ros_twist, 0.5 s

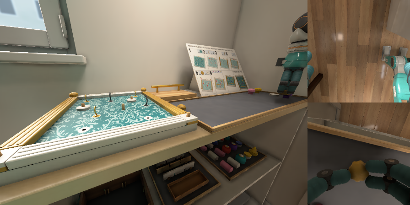R 345 -665 839, 0 -1 -100, -30 95 -1, 18, tips 0 -19 129, 12 16 130, -12 16 130. L 330 396 955, -2 8 -100, 2 -100 -8, 126, tips 0 75 145, 12 -74 147, -12 -74 147. Base. Head -23 17. Camera 178 -37 924, 88 -37 -30, -39 -92 0

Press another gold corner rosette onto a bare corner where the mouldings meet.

right_twist: {linear: {x: 0.024, y: 0.267, z: 0.024}, angular: {x: 0.00, y: 0.00, z: 0.27}}
right_gripper: {position: 0.000}
right_thumb: {thumb_x: 0.000, thumb_y: 0.006, thumb_z: -0.004}
right_index: {index_x: 0.000, index_y: -0.004, index_z: -0.002}
right_middle: {middle_x: 0.000, middle_y: -0.007, middle_z: -0.002}
left_twist: {linear: {x: 0.000, y: 0.000, z: 0.000}, angular: {x: 0.00, y: 0.00, z: 0.00}}
left_gripper: {position: 0.126}
left_thumb: {thumb_x: 0.000, thumb_y: 0.000, thumb_z: 0.000}
left_index: {index_x: 0.000, index_y: 0.000, index_z: 0.000}
left_middle: {middle_x: 0.000, middle_y: 0.000, middle_z: 0.000}
cmd_vel: {linear: {x: 0.000, y: 0.000}, angular: {z: 0.000}}
head: {pan: 0.00, tilt: 0.00}
